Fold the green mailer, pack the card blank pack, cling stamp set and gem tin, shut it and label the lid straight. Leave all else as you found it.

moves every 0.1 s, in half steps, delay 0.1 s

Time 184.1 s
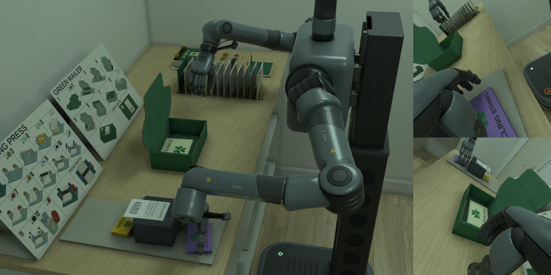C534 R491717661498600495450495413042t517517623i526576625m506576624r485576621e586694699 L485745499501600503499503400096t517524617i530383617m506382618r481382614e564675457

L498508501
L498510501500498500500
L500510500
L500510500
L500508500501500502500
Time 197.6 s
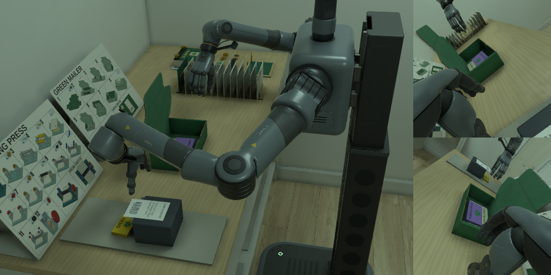C534 R491717660498600495450495413042t517517623i526576625m506576624r485576621e586694699 L437725532504600503473504404094t517509623i528402626m506397625r482397621e507679478

L436514408497502500500
L441512414497504500500
L465506449
L489502483
hold
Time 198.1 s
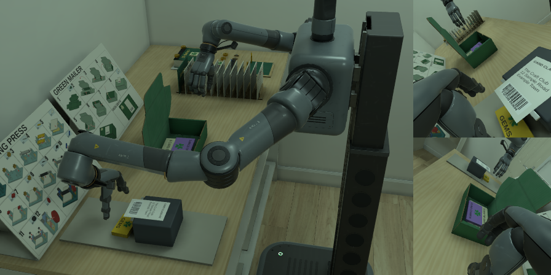C534 R490717660498600495450495413042t517517623i526576625m506576624r485576621e586694699 L425727515505600503471504404094t517509623i528402626m506397625r482397621e500678486

hold
L501526502499500498500
L503552500497500497500
L504564502497500497500
L505560503497500497500
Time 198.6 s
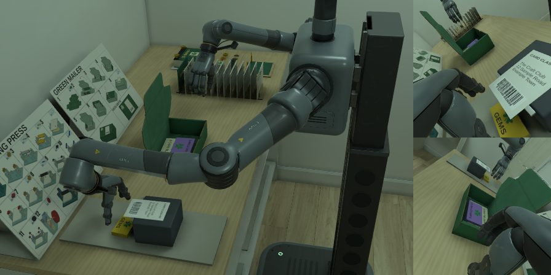C534 R491717661498600495450495413042t517517623i526576625m506576624r485576621e586694699 L426734515506600501471503404094t517509623i528402626m506397625r482397621e499679487

L508552501499500496500
L507540499499500496500
L504524499
hold
hold
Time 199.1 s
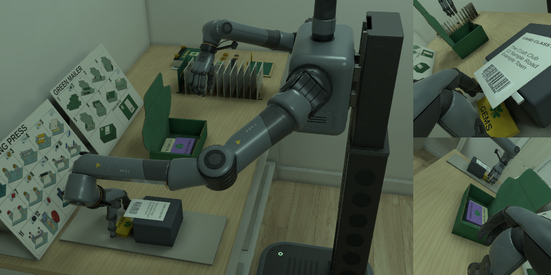C534 R491717661498600495450495413042t517517623i526576625m506576624r485576621e586694699 L427745515509600500471503404094t517509623i528402626m506397625r482397621e498684491

hold
hold
hold
L500504500
L500508500
L500510500
